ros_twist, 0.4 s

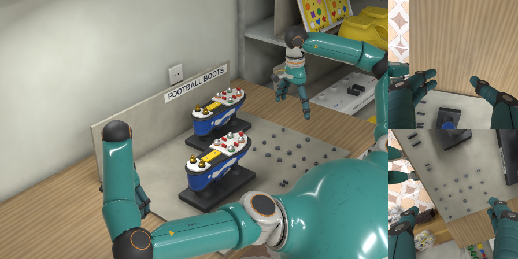R 481 -201 227, 0 -1 -100, 100 -8 0, 126, tips 0 -75 145, 12 74 146, -12 74 147. L 349 458 177, 0 -1 -100, 91 41 0, 62, tips 0 40 145, 12 -39 146, -12 -39 147. Base. Camera -741 850 1076, 76 -42 -50, -51 -86 -5

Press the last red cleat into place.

finished: true
